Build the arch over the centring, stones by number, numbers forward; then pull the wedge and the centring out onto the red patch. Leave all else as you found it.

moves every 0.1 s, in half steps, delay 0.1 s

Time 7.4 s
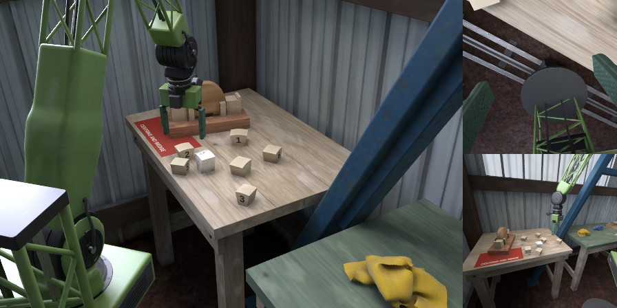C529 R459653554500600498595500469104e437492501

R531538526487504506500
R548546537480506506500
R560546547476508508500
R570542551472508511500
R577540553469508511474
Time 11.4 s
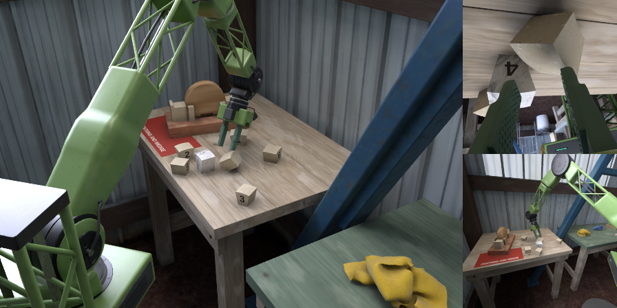C529 R483684594472589465577499436039e468537551

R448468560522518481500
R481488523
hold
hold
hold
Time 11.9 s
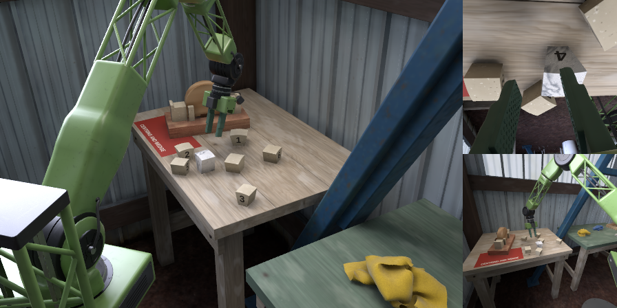C529 R476680601478594476571499430039e460531549

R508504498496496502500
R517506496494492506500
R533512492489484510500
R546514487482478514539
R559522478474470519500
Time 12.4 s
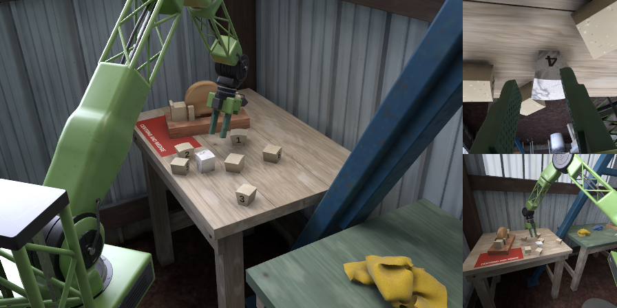C529 R483682600474590466579499438041e466538552

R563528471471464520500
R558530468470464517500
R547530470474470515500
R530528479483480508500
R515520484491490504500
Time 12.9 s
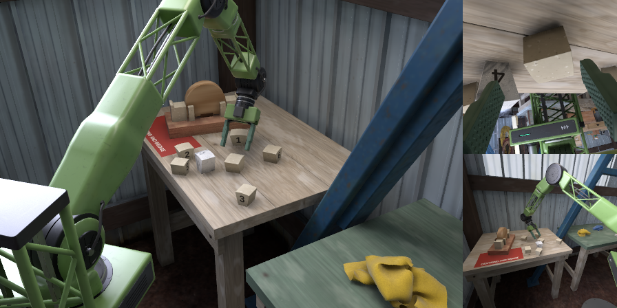C529 R496689592475576440593500462078e476556562

R505510492494496501500
hold
hold
hold
R497506493
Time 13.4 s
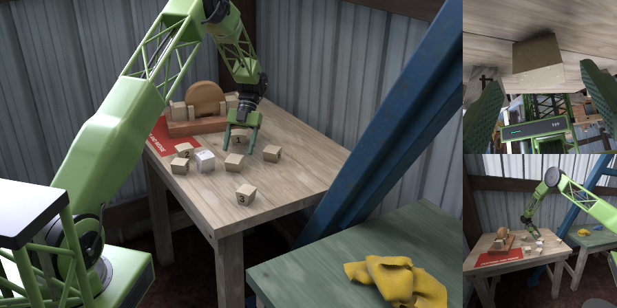C529 R497690591476574437593500464078e476558563

R494516487
R492524479501498498500
R491532473501498498493
R489532472
R490530475500500500492
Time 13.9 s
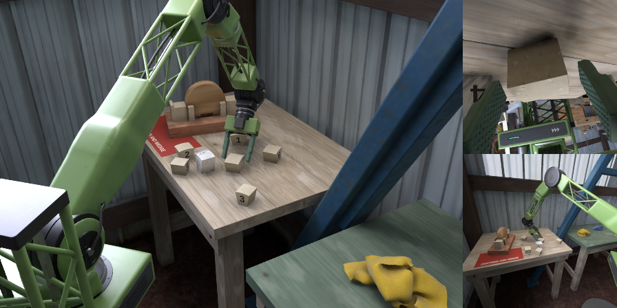C529 R495697586477575438594499465071e477558563

R493522481
R496514488502500501472
hold
R500502500
hold
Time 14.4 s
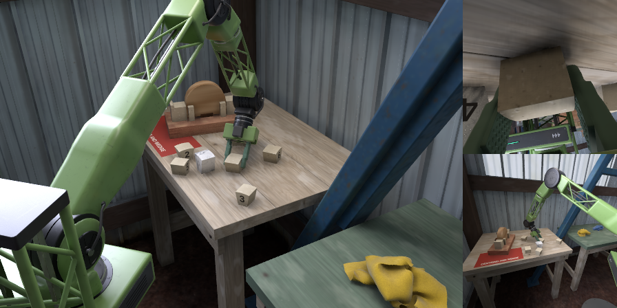C529 R494701583477575438594500465050e477559563

R500500500
R499492502
R498482503501502498500
R494468510504504498500
R486460519507508497500
R474450538516512493500
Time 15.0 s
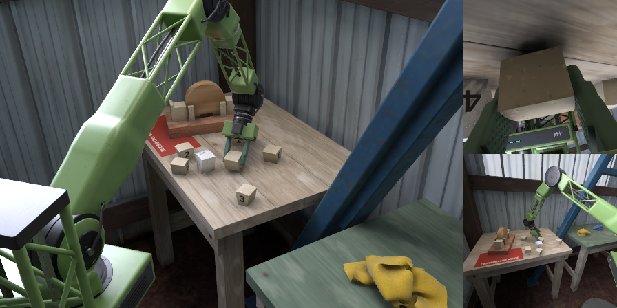C529 R493696584476576440593500463050e475554561

R459444557523518491500
R445442572528524485500
R438444584532528483500
R434442590534530479500
R433442595535532475500
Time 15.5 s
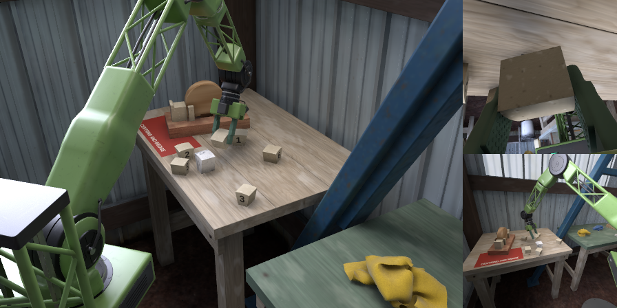C529 R480682602477591465583499445050e461536553

R433444595534532472500
R434442593535532470500
R439444594532532468500
R441448593530532467500
R447456592526530469500
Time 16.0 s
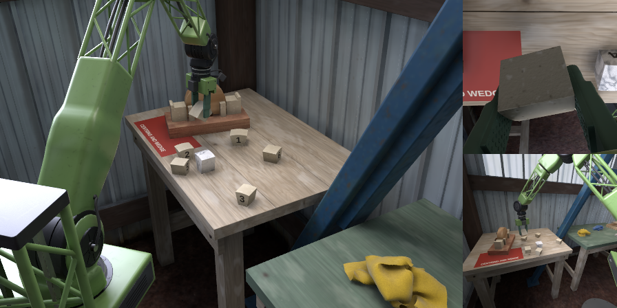C529 R463667627499600497563499423050e439524548

R453462586522528469500
R458474585519526470500
R460484586516524470500
R466496587515524469500
R470510592516526467500
